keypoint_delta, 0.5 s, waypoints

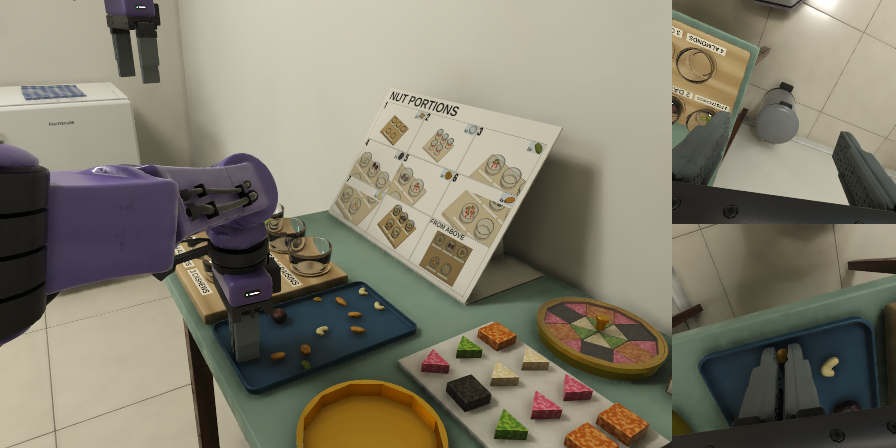R -106 396 499, 0 100 0, -45 0 90, 10. L -351 110 891, 0 100 0, -68 0 73, 94. Base. Camera 413, 1 41 91, 100 -3 0

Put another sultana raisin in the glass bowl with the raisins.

R515438537499500504503500496 L500500500 B500500500
